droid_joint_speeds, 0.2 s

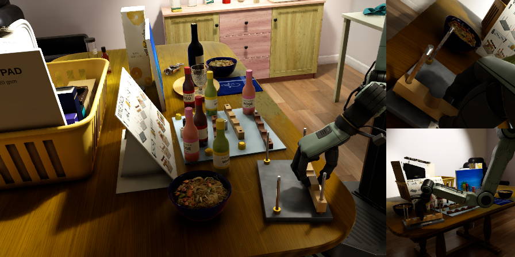R joints -31 14 97 -33 -90 55, 600 189 60, 2 -2 -100, 86 -51 2, 17, tips 19 39 148, 30 75 149, 8 75 150, -14 52 67. Torso joints 624. Base. Camera 1233 747 666, -39 -79 -47, -88 47 -6

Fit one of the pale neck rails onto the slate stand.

[0.00, 0.00, 0.01, 0.00, -0.01, -0.01, 0.99, 0.000, 0.000, 0.000, 0.000, 0.000, 0.000, 0.000, 0.000, 0.000, 0.000, 0.000, 0.000, -0.001, 0.000, 0.000, 0.00]
